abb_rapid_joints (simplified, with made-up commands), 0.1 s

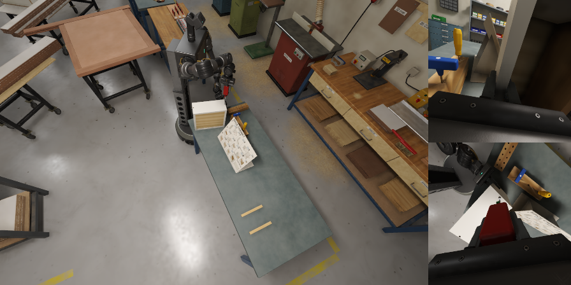R joints 138 39 -122 126 -69 30 -89, 423 -276 468, 0 0 -100, 99 -15 0, 42. L joints 26 -3 -87 67 17 9 -150, 415 -256 139, 39 -92 0, -92 -39 0, 16. Torso joints 872. Base. Camera 537 -1390 1575, -8 47 -88, 97 23 4
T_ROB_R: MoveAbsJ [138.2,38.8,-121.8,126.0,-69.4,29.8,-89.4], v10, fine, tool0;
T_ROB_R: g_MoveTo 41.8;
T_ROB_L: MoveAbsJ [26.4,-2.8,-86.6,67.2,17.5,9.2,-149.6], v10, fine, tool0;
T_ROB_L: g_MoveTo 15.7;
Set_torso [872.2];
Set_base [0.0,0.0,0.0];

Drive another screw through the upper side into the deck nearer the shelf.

T_ROB_R: MoveAbsJ [137.6,39.1,-122.0,126.3,-69.1,29.3,-88.9], v30, fine, tool0;
T_ROB_R: g_MoveTo 32.3;
T_ROB_L: MoveAbsJ [26.3,-2.8,-86.6,67.4,17.6,9.0,-149.7], v10, fine, tool0;
T_ROB_L: g_MoveTo 0.0;
Set_base [0.2,0.0,0.0];
